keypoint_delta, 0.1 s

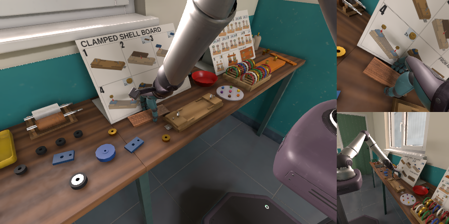R -64 430 511, 0 100 0, -55 0 84, 62, tips 15 8 125, 21 86 126, 4 84 125, -12 86 122, -28 88 109. Base. Camera 446, 1 64 77, 100 -2 0

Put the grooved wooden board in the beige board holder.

R500501500495499507504500493t500504500i500496500m500495500r500495500l500495500 B500500500
